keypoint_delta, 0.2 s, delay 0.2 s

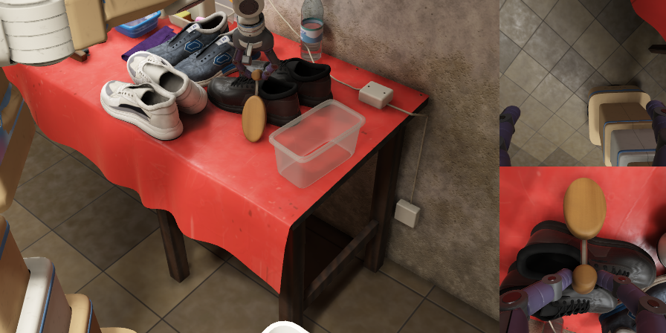R -17 816 1219, 6 97 23, -97 0 23, 20, tips 0 -17 146, 0 20 146. L -899 656 1233, 0 100 0, 100 0 6, 126, tips 0 75 146, 0 -74 147. Camera 962, -3 67 74, 100 4 0

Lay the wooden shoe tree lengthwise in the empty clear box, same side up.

R492476480475507455505507449t500507498i500490497 L500500500499500500499500500
